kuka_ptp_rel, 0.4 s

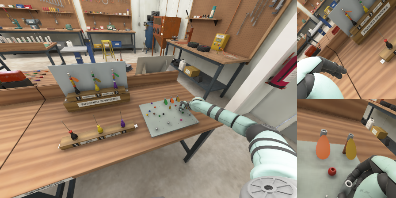R joints 34 70 -37 78 62 -43 84, 588 -479 4, 27 32 -91, 76 -65 0, 5, tips 14 25 91, 15 49 92, 6 37 62. L joints -35 84 80 132 130 -105 64, 307 400 318, 0 0 -100, -100 0 0, 81, tips 13 10 103, 18 -89 104, 3 -90 105. Torso joints 228. Base. Head -20 32. Camera 152 -31 551, 72 -29 -63, -34 -94 5

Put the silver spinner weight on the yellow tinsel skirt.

R: GRIP(0.0)
R: SET_thumb({thumb_x 0.7, thumb_y 6.1, thumb_z -2.9})
R: SET_index({index_x 1.1, index_y -4.6, index_z -2.5})
R: SET_middle({middle_x 0.0, middle_y 0.1, middle_z -4.5})
